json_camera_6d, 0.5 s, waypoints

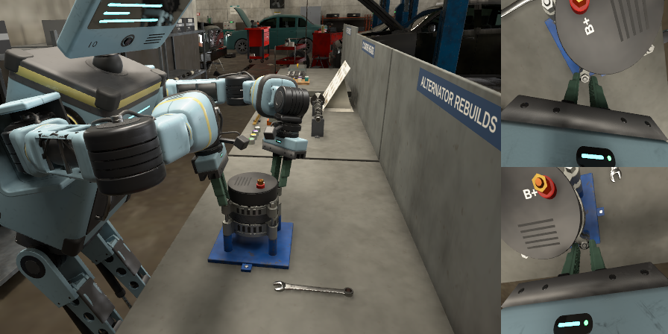R -65 74 869, 23 91 34, -12 37 -92, 18. L 74 36 956, -13 96 25, -68 -27 69, 19. Base. Camera 1397, -2 -92 -38
{"right": {"position": [-0.065, 0.074, 0.869], "rotation": [0.966, -0.173, -0.191, -0.115, 0.375, -0.920], "gripper": 0.018}, "left": {"position": [0.074, 0.036, 0.956], "rotation": [-0.725, 0.077, -0.685, -0.676, -0.271, 0.685], "gripper": 0.019}, "base": [0.000, 0.000, 0.000]}

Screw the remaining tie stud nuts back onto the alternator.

{"right": {"position": [-0.065, 0.074, 0.869], "rotation": [0.966, -0.173, -0.190, -0.114, 0.376, -0.920], "gripper": 0.018}, "left": {"position": [0.074, 0.035, 0.956], "rotation": [-0.636, 0.107, -0.764, -0.763, -0.231, 0.604], "gripper": 0.000}, "base": [0.000, 0.000, 0.000]}
